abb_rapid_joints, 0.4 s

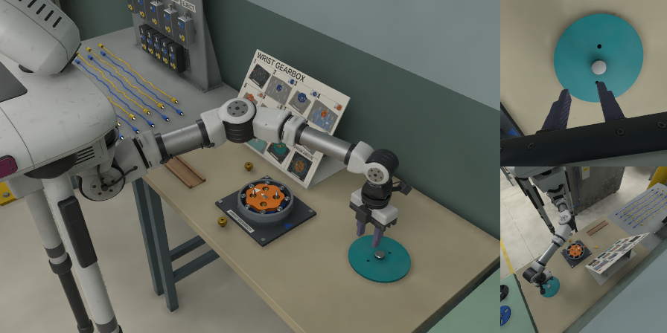R joints 13 101 103 60 74 84 -69, 724 -443 68, -1 0 -100, -4 -100 0, 40. Torso joints 625. Base. Camera -62 -958 998, 49 62 -62, 78 -63 -2
MoveAbsJ [12.9,101.0,103.0,60.4,73.6,84.3,-68.7], vmax, fine, tool0;
g_MoveTo 40.2;
Set_torso [625.2];
Set_base [0.0,0.0,0.0];

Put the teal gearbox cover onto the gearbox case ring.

MoveAbsJ [20.9,97.7,104.4,45.9,74.1,84.8,-69.3], vmax, fine, tool0;
Set_base [0.0,-0.1,0.0];
